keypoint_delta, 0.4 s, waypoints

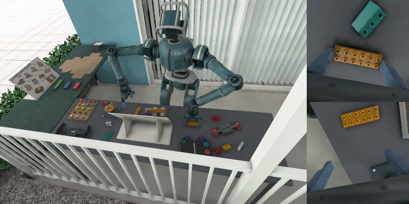R -352 1037 1058, 0 100 0, -33 0 -94, 110. L 162 1108 825, 0 100 0, 98 0 -19, 95. Base. Camera 1129, -9 71 70, 99 13 0

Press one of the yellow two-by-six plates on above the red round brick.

R500500500 L445471523490500503508500496 B500500500
